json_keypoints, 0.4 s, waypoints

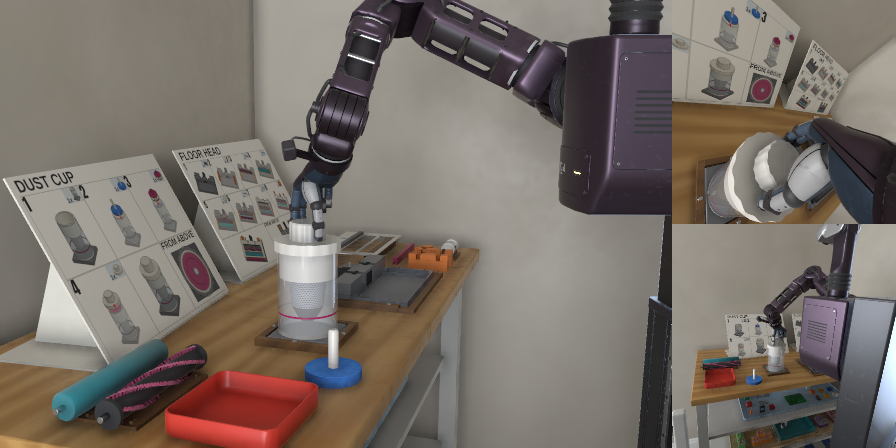R 477 -136 174, 0 0 -100, 39 -92 0, 62, tips 12 2 105, 20 76 106, 6 77 105, -8 34 56, -18 33 50. Base. Camera 451 968 381, -1 -98 -18, -100 1 0
{"arm": {"points": [477.7, -136.9, 293.7, 461.5, -98.7, 173.8, 493.3, -174.2, 173.5], "thumb": [12.4, 1.9, 104.6], "index": [20.2, 76.3, 105.6], "middle": [5.6, 76.6, 105.4], "ring": [-8.2, 34.2, 55.7], "little": [-17.9, 32.8, 50.1]}, "base": [0.0, 0.0, 0.000]}

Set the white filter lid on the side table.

{"arm": {"points": [478.9, -136.5, 295.0, 468.3, -97.3, 174.8, 488.6, -176.7, 175.1], "thumb": [12.5, 1.7, 104.6], "index": [20.2, 76.2, 105.6], "middle": [5.6, 77.1, 105.4], "ring": [-8.2, 34.0, 54.9], "little": [-17.7, 32.8, 50.2]}}
